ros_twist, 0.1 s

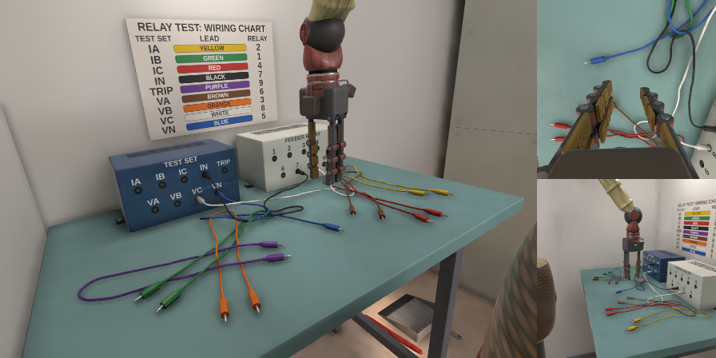R 564 -127 106, 0 1 -100, 100 5 0, 42. Base. Camera 138 338 309, 76 -56 -32, -61 -79 -7

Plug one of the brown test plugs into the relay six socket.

twist: {linear: {x: -0.136, y: -0.131, z: -0.066}, angular: {x: 0.03, y: -0.02, z: 1.45}}
gripper: {position: 0.042}
cmd_vel: {linear: {x: 0.000, y: 0.000}, angular: {z: 0.00}}
